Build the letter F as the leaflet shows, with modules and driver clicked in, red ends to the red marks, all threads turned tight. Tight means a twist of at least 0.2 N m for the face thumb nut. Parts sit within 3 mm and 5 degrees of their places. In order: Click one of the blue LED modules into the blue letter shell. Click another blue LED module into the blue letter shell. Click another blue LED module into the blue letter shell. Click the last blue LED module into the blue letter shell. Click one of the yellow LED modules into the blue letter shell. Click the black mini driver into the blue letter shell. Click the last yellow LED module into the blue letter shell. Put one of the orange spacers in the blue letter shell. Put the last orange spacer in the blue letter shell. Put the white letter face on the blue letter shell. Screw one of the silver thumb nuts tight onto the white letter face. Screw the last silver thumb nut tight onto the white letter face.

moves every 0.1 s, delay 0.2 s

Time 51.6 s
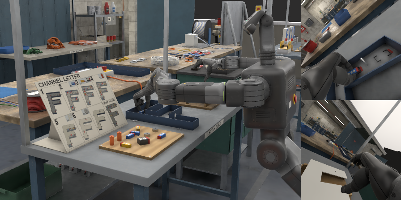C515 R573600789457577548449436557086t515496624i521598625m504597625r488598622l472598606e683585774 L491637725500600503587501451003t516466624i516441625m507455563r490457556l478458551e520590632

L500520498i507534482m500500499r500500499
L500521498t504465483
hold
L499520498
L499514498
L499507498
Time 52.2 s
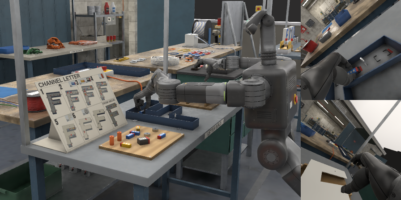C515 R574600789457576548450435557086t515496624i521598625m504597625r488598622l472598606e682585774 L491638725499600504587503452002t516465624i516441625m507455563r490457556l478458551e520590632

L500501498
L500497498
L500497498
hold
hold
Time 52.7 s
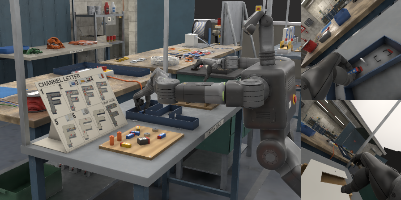C515 R573600790458577548449436558086t515496624i521598625m504597625r488598622l472598606e682585774 L491637725500600502587501452002t516465624i516441625m507455563r490457556l478458551e520589632

hold
L500497499t503468485i506531484
L500496499t502472488i505527487
L501495499t502476491i504524490
L501496499t502479492i503521491
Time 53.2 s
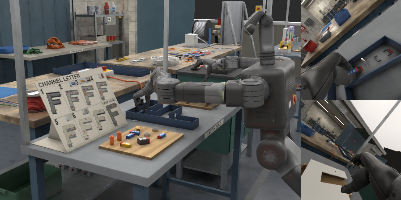C515 R573600789457577548449436557086t515496624i521598625m504597625r488598622l472598606e683585774 L491637724500600502587501452002t515465624i516441625m507455563r490457556l478458551e520589631

Lt503480493i502520492
Lt503481493i503518493
Lt503482494i503517494
Lt503483494
Li503516494
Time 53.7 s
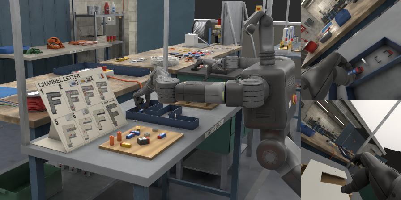C515 R573600790457577548449436558086t515496624i521598625m504597625r488598622l472598606e683585774 L491636724500600502587501452003t515466624i516441625m507455563r490457556l478458551e520588631

L500499499500497500500t503484495
L499499499500492500500
L499501499500492500500
L500504498t502484495i502515495
L501505498
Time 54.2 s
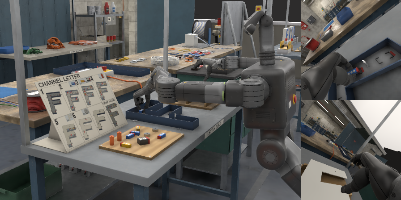C515 R573600789457577548449436558086t515496624i521598625m504597625r488598622l472598606e683585774 L491636725500600502591501458003t515466624i516441625m507455563r490457556l478458551e520588633

L501504497
L500503498500498500500
L499503499500495500500
hold
L499502500500501500500
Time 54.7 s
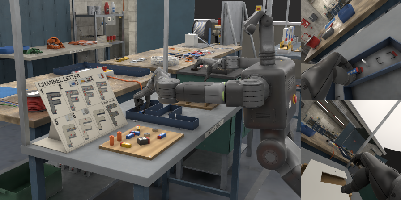C515 R573600789457577548449436557086t515496624i521598625m504597625r488598622l472598606e683585774 L491637724500600502593501462003t515467625i516441626m507455563r490457556l478458551e521589634

L500502500500505500500
L501502499500507499500e498499495
L501503498500503499500
L500503497500495500500
hold
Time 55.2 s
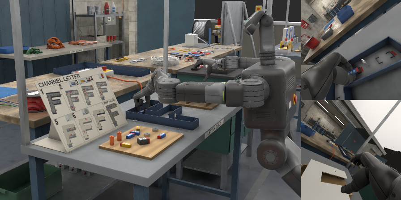C515 R573600789457577548449436557086t515496624i521598625m504597625r488598622l472598606e682585774 L491637724500600502590501457003t515467625i516441625m507455562r490457556l478458551e520589633

L499503499500503500500
hold
L499503500500497500500t504483494i502513495
L500504501
L502504500500503500500
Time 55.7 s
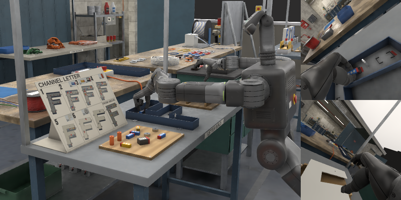C515 R573600789457577548449436557086t515496624i521598625m504597625r488598622l472598606e682585774 L491637724500600503592501460004t515467625i516442625m507455562r490457556l478458551e520589633

L502504498500507499500
L500504498500502499500
L500505499500497500500
L500505499
hold
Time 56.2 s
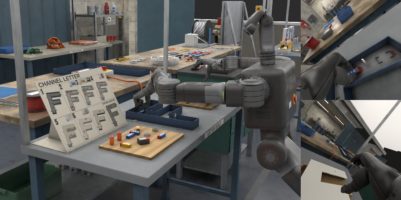C515 R573600789457577548449436557086t515496624i521598625m504597625r488598622l472598606e683585774 L491638724500600503591501459003t515467624i516441625m507455563r490457556l478458551e520589633

hold
L499500499500500500500
hold
hold
L500500499
L500499499
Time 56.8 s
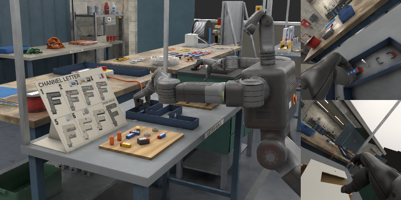C515 R573600789457577548449436558086t515496624i521598625m504597625r488598622l472598606e683585774 L491637724500600503591502460003t515467624i516441625m507455563r490457556l478458551e520589633

hold
hold
hold
L500499499
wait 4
Lt502491498i501507498
Lt500499500i500501500
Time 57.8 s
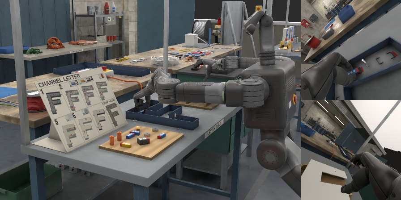C515 R573600789457577548449436557086t515496624i521598625m504597625r488598622l472598606e683585774 L491637724500600503591501460003t515467624i516441625m507455563r490457556l478458551e520589633

Lt500501500i500499500
Lt500501500i500498500
Lt501501500i500498500
hold
hold
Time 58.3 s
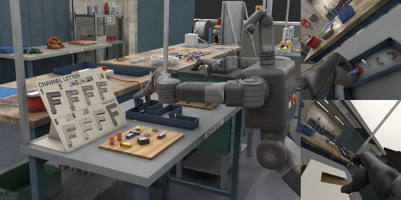C515 R573600789458577548449436558086t515496624i521598625m504597625r488598622l472598606e683585774 L491637724500600503591502460007t515469625i516440625m507455563r490457556l478458551e520589633

Li499498500
Lt500502499
hold
Li499497500
L501497499500500499500i500497500
Lt501504501
L500497499i500496500
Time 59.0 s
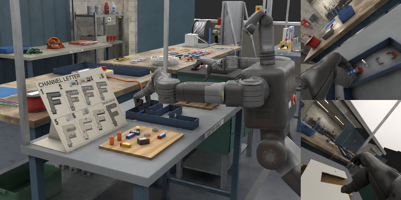C515 R573600790457577548449436558086t515496624i521598625m504597625r488598622l472598606e683585774 L491637724500600503591501459005t515468623i516440625m507455563r490457556l478458551e520589633

Lt500505501
hold
Lt500505501i499495501
Lt500502500m499501511r500502510l501503509
L500498499t500494499i500501500r500502509l501502508
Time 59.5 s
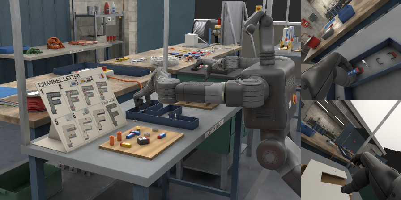C515 R573600789457577548449436557086t515496624i521598625m504597625r488598622l472598606e683585774 L491637724500600503591501459006t516469624i516440624m507455563r490457556l478458551e520589633

L500497499t500489497i501507498m500500505r500501504l501501503
L500497499t501487497i502510497m500500497r500500497l501499498
Lt501489497m500500497r500500497
Lt501489497i501512496m500500497r500500497l501499498
Li501512496m500500497r500500497l500500498
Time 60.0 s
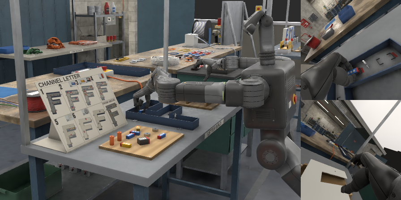C515 R573600790458577548449436558086t515496624i521598625m504597625r488598622l472598606e683585774 L491636725500600503591501460003t515466624i516440624m506457569r490459562l479460556e520589633

Lm500500497l500500498
Lt502488496m500500497r500499497l500500498
hold
Lm500499498l500499498
hold
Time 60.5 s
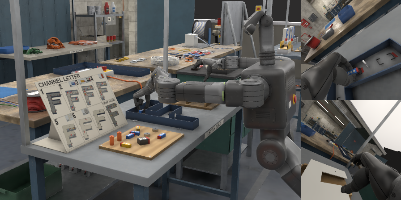C515 R573600789457577548449436558086t515496624i521598625m504597625r488598622l472598606e683585774 L491636725500600503591501459003t515466624i516440624m506456565r490459558l479460553e520589633

Lm500499498r499499499l500499499
hold
L501498498
L501497498
hold
L500497499
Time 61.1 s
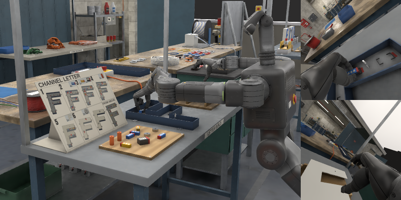C515 R573600790457577548449436558086t515496624i521598625m504597625r488598622l472598606e683585774 L491636724500600503591501459003t516466624i516440624m506455562r490458556l478459551e520589633

L500497499
hold
hold
hold
L502498498499497500500
L503499498499495500500
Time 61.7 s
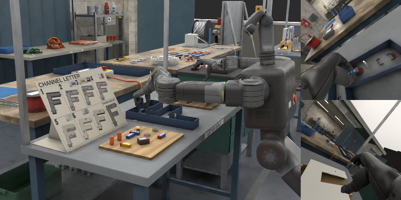C515 R573600790458577548449436558086t515496624i521598625m504597625r488598622l472598606e683585774 L491635724500600503591501460003t516466624i516440624m506455562r490458556l478458551e520588633

L503500499
L501502498
L500502498t500489497r500499500
L500502497500499500500
L500501498500497500500
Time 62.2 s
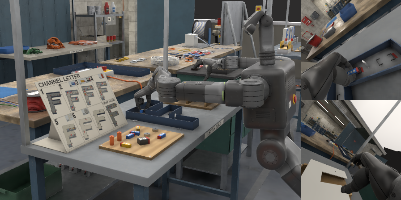C515 R573600790458577548449436558086t515496624i521598625m504597625r488598622l472598606e683585774 L492636724500600502593500464003t516466624i516440624m506455562r490458556l478458551e521588634

L500500499500495501500
L500500500500499501500
L501499501500504500500
L502499499500507500500
L502499498500506500500
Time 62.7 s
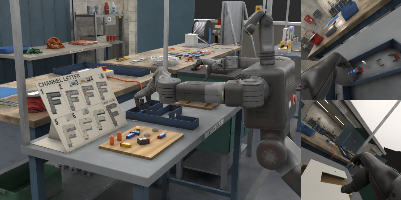C515 R573600790457577548449436558086t515496624i521598625m504597625r488598622l472598606e683585774 L492637724500600501594501465004t515466624i516440624m506455562r490457556l478458551e521589635

L501500497500498500500
L501500497501492500500
L500500498501498500500
L499500499500506500500
L500500500500502500500
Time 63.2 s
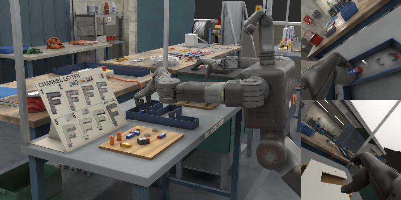C515 R573600790457577548449436558086t515496624i521598625m504597625r488598622l472598606e683585774 L492637724500600502594501465003t515466624i516440625m506455562r490457556l478458551e521589634

L501499501500494500500
L503499500500498500500
L503499499500506501500e498497495
L501500497500505501500
L500501497500499500500
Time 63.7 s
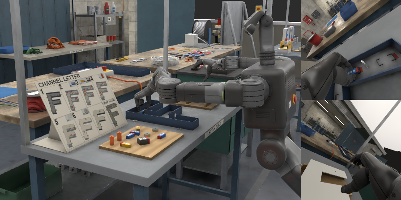C515 R573600790457577548449436558086t515496624i521598625m504597625r488598622l472598606e683585774 L492637725500600501593501462003t515465624i516440625m506455562r490457556l478458551e521589634

L500501497500497500500
L500500497500498500500
hold
hold
L500505497t503481492i504521491m500500501
L500510497t504470486i506531484
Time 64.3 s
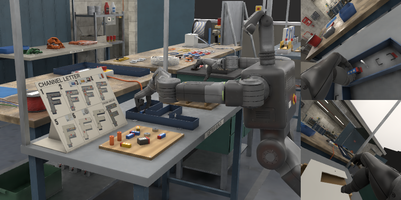C515 R573600790458577548449436558086t515496624i521598625m504597625r488598622l472598606e683585774 L492637725500600502593501464003t515465624i516440625m506455562r490457556l478458551e521589635

L500514497t504470485i506532483
L501518497t504470485
L501520497t504468484i505530484
L500521496
L500521496
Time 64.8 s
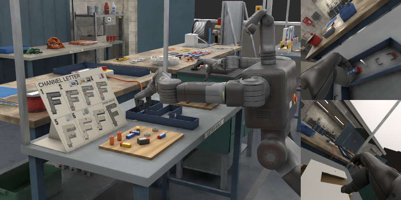C515 R573600789457576548450436557086t515496624i521598625m504597625r488598622l472598606e682585774 L492638725499600503593502464001t515464623i516440624m506455563r490457556l478458551e521590635

L500520496
L500513496
L500506496
L500499497
L500494497
L500494497
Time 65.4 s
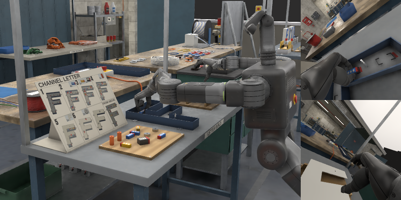C515 R573600789458577548449436558086t515496624i521598625m504597625r488598622l472598606e682585774 L492638725500600502593501464001t515464623i517440624m506455563r490457556l478458551e521590635

hold
hold
hold
hold
hold
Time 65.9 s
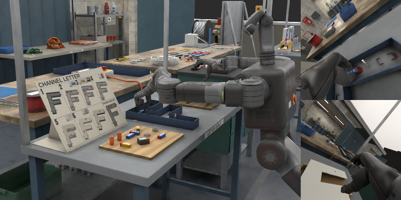C515 R573600789457577548449436557086t515496624i521598625m504597625r488598622l472598606e683585774 L492637724500600501593501464002t515464623i517440624m506455563r490457556l478458551e521589634

hold
L501499499
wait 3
L500498499t504474488i504526488m500500499
L500496499t503478491i503522491
L500495499t503481493i503519493
L501496499t503483494i503517494
Lt503485494i502516494
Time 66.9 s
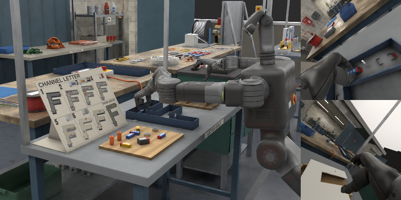C515 R573600790458577548449436558086t515496624i521598625m504597625r488598622l472598606e683585774 L492636724500600501593501464002t515464623i516440625m506455562r490457556l478458551e521589635

Lt502486495i500514495
hold
Lt502487496i502513496
hold
L499499498501501500500t502488496i502512496
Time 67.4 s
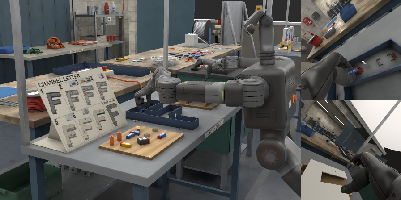C515 R573600790457577548449436558086t515496624i521598625m504597625r488598622l472598606e683585774 L492636725500600501593501464003t515465623i516439625m506455562r490457556l478458551e521589635

L498499497501502499500
L498501497501502499500
L499505498t501488496
L500506499
L501504498
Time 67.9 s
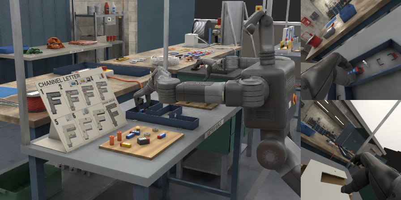C515 R573600789457577548449436557086t515496624i521598625m504597625r488598622l472598606e683585774 L491636724501600502592500462003t515465623i516439625m506455562r490457556l478458551e521590633

L501503498500499500500
L499503499500496500500e502498504
hold
L500502500500501500500
L500502500500505500500
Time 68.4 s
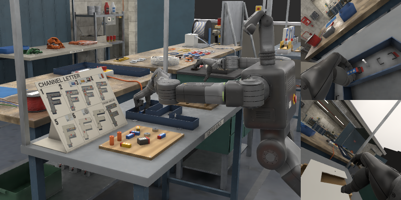C515 R573600789457577548449436557086t515496624i521598625m504597625r488598622l472598606e683585774 L491638724500600503594501465003t514466624i516440625m506455562r490457556l478458551e521589634

L501502499500507500500
L501502498500503500500
L501503498500495500500
L500503498
L499503498500503500500
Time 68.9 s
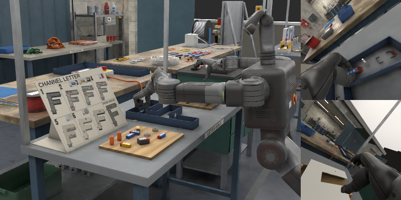C515 R573600789457577548449436557086t515496624i521598625m504597625r488598622l472598606e683585774 L491638724500600503592501460003t515466624i516440625m506455562r490457556l478458551e521590633

L499503499
L500503500500496500500
L501503501500495500500
L502504500500503500500
L502504499500506500500
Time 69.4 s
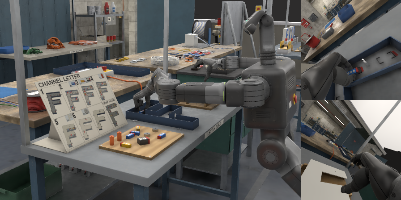C515 R573600789457577548449436557086t515496624i521598625m504597625r488598622l472598606e683585774 L491638724500600503593501463003t514466624i516441624m506455562r490457556l478458551e521590634

L501505498500501500500
L500505498500497499500
hold
hold
hold
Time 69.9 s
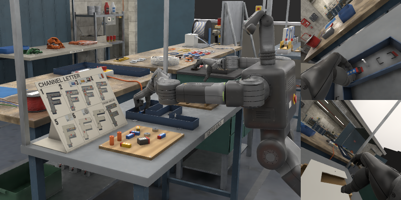C515 R573600789457577548449436557086t515496624i521598625m504597625r488598622l472598606e683585774 L491638724500600503592501462003t514466624i516440624m506455562r490457556l478458551e521590633

L500499499500500500500
hold
hold
L500500499
L500499499
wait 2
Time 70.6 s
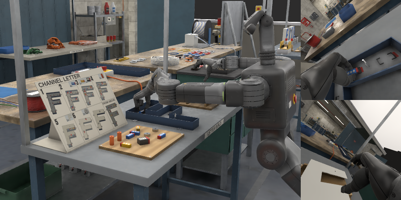C515 R573600789457577548449436558086t515496624i521598625m504597625r488598622l472598606e683585774 L491638724500600503592501462003t514466624i516440625m506455562r490457556l478458551e521590633

hold
Lt501488496i502510497
Lt500494499i501505499
Lt500501500i499500500
L501498499i499499500
L501497499
L501496499
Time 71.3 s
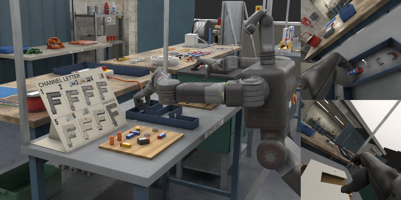C515 R573600789457577548449436558086t515496624i521598625m504597625r488598622l472598606e683585774 L491638724500600503592501462005t514467624i516440625m506455562r490457556l478458551e521590633

hold
hold
Li500501499
hold
Li500501499
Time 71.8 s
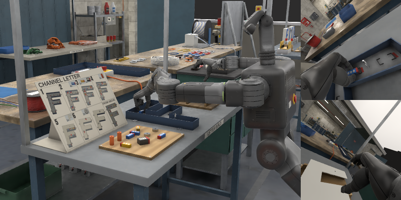C515 R573600790457577548449436558086t515496624i521598625m504597625r488598622l472598606e683585774 L491637724500600503592501462006t514467624i515438625m506455562r490457556l478458551e521590633

hold
Li500501500
L500499498
Lt501499500i500499500m500501512r500503510l501502509
L500498498t502494499i501504499m500501510r500503508l501502507
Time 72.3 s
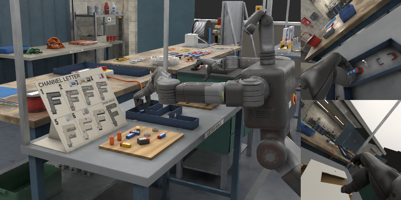C515 R573600789457577548449436558086t515496624i521598625m504597625r488598622l472598606e683585774 L491637724500600503592501462005t514467624i516439624m506455562r490457556l478458551e521590633

L500497499t502488497i502509497m500500504r500501503l500501502
L500497499t501488496i501511496m500500497r500500497l500500498
Li501512496l501499498
Lm500500497r500500497l501499498
Lt501489497i502511497m500500497l501499498
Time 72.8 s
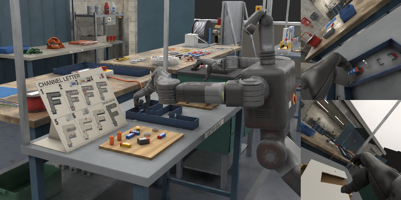C515 R573600789457577548449436558086t515496624i521598625m504597625r488598622l472598606e683585774 L491636724500600503592501462002t515465623i516439624m507457569r490460561l478460556e520590633

Lm500500497r500499497l500500498
hold
Lm500499498r500499498l500500498
hold
hold
L501498499m500499499r500499499l500499499
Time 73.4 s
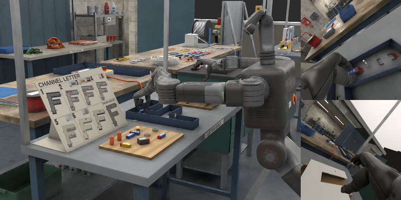C515 R573600789457577548449436558086t515496624i521598625m504597625r488598622l472598606e683585774 L491636724500600503592501462003t515465624i516439625m507456564r490459557l478460552e520590633

L501497499
L501496499
hold
L500497499
hold
hold
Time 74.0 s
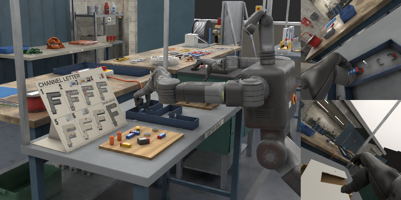C515 R573600789457577548449436558086t515496624i521598625m504597625r488598622l472598606e683585774 L491636724500600503592501462003t515465624i516439625m507455563r490458556l478459551e520589633

hold
L501504499499500500500
L501508500
L501508500
L500504498
L499504498
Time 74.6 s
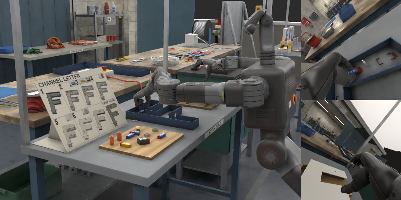C515 R573600789457577548449436558086t515496624i521598625m504597625r488598622l472598606e683585774 L491637725500600502592500462003t514466624i516440624m507455563r490458556l478459551e521590634

L498504499
L498503500
L499504500
L500504500
L501505499
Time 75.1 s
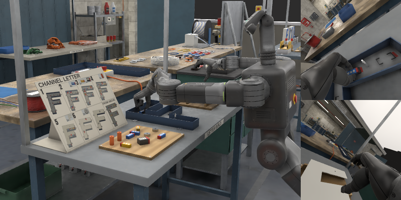C515 R573600789457577548449436557086t515496624i521598625m504597625r488598622l472598606e682585774 L491638725500600503592501462004t514466624i516441624m507455563r490458556l478459551e521591634

L500506499
hold
L499506499
hold
hold
L499500500500500500500
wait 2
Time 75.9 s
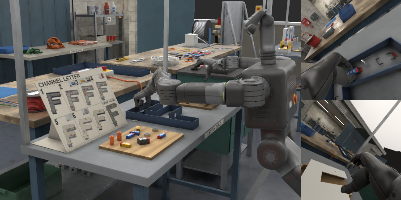C515 R573600789457577548449436557086t515496624i521598625m504597625r488598622l472598606e683585774 L491638725500600503592501462004t514466624i516441624m507455563r490458556l478459551e521591634

hold
hold
L500499499
hold
hold
hold
